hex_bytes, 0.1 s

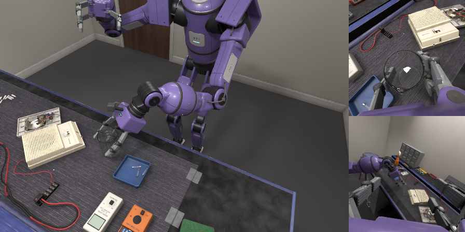R -271 341 823, 20 26 -95, -96 -16 -24, 128. L -215 627 475, -62 72 -31, -45 0 90, 67. Camera 681, 3 70 71, 100 -5 0

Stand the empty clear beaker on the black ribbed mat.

8008008008008008000007E880081A80080080093B
